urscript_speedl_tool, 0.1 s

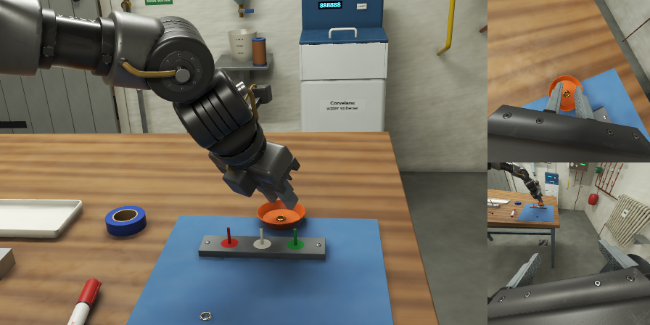R 50 136 -218, 31 37 88, 92 -35 -18, 110. L 31 378 713, 39 82 43, 74 0 -67, 23. Camera 423, -3 41 91, 100 6 0

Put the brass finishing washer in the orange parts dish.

speedl(in_tool([0.000, 0.000, 0.000, 0.00, 0.00, 0.00]), a=5) # right
rq_move(0) # right
speedl(in_tool([0.042, 0.000, -0.155, 0.00, 0.00, 0.00]), a=5) # left
rq_move(201) # left
